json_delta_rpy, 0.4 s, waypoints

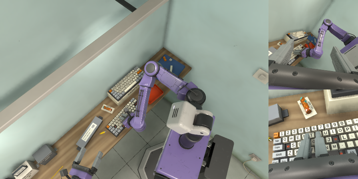R 448 -103 48, 68 -20 -71, -28 -96 0, 15. L 432 207 385, 7 -99 -14, -90 -13 41, 94. Base. Camera 157 264 1376, 20 -40 -89, -91 -41 -3

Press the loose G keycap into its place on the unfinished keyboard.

{"right": {"position": {"x": 0.1, "y": 0.2, "z": 0.8}, "grip": 0.22}, "left": {"position": {"x": 0.0, "y": 0.1, "z": -0.1}}}
